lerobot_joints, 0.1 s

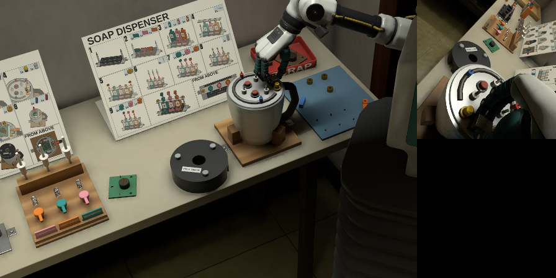R joints 2 42 119 62 -79 -24, 413 -295 990, 0 0 -100, 69 72 0, 13, tips 15 32 124, 24 60 125, 6 60 125, -10 43 56, -22 41 51. Torso joints 452. Base. Camera -34 1037 2150, 32 -64 -70, -92 -37 -7
{"j1.pos": 2.1, "j2.pos": 42.4, "j3.pos": 119.2, "j4.pos": 62.0, "j5.pos": -79.3, "j6.pos": -23.6, "grip.pos": 13, "thumb_x.pos": 15.1, "thumb_y.pos": 31.9, "thumb_z.pos": 123.5, "index_x.pos": 23.6, "index_y.pos": 59.8, "index_z.pos": 125.1, "middle_x.pos": 6.1, "middle_y.pos": 59.9, "middle_z.pos": 125.4, "ring_x.pos": -10.3, "ring_y.pos": 42.9, "ring_z.pos": 55.6, "little_x.pos": -22.0, "little_y.pos": 41.4, "little_z.pos": 50.8, "t1.pos": 451.7, "forward.pos": 0.0, "left.pos": 0.0, "turn_left.pos": 0.0}

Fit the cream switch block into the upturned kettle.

{"j1.pos": 2.1, "j2.pos": 42.0, "j3.pos": 119.1, "j4.pos": 61.7, "j5.pos": -79.6, "j6.pos": -23.8, "grip.pos": 0, "thumb_x.pos": 16.8, "thumb_y.pos": 48.0, "thumb_z.pos": 118.6, "index_x.pos": 22.8, "index_y.pos": 51.8, "index_z.pos": 122.5, "middle_x.pos": 5.8, "middle_y.pos": 54.0, "middle_z.pos": 123.5, "ring_x.pos": -10.6, "ring_y.pos": 42.4, "ring_z.pos": 56.1, "little_x.pos": -21.3, "little_y.pos": 40.6, "little_z.pos": 51.5, "t1.pos": 451.7, "forward.pos": 0.1, "left.pos": 0.0, "turn_left.pos": 0.0}
